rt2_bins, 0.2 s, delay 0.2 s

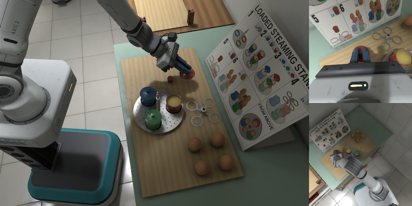R 626 188 86, 77 -12 -62, -16 -99 0, 11. Camera 581 -385 770, -8 52 -85, 100 9 -4

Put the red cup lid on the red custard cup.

0 116 94 138 127 128 104 240
